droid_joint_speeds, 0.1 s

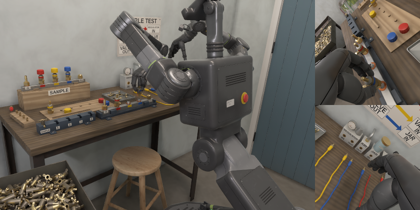R joints 119 58 -71 121 -96 98 -119, 452 -224 234, 0 0 -100, 100 0 0, 96, tips 15 -12 123, 21 106 124, 4 106 125, -13 107 122, -28 104 102. L joints 134 3 -117 95 114 -102 165, 443 52 99, -1 0 -100, -5 -100 0, 15, tips 15 -31 124, 24 -62 125, 6 -61 125, -10 -43 56, -22 -42 51. Torso joints 168. Base. Camera -509 857 479, 67 -66 -35, -69 -73 6

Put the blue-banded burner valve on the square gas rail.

[0.00, 0.00, 0.00, 0.00, 0.00, 0.00, 0.00, 0.00, 0.000, 0.000, 0.000, 0.000, 0.000, 0.000, 0.000, 0.000, 0.000, 0.000, 0.000, 0.000, 0.000, 0.000, 0.000, -0.06, 0.01, -0.02, 0.08, -0.09, 0.10, 0.00, 1.00, 0.000, 0.000, 0.000, 0.000, 0.000, 0.000, 0.000, 0.000, 0.000, 0.000, 0.000, 0.000, 0.000, 0.000, 0.000, 0.000, 0.000, 0.000, 0.00]
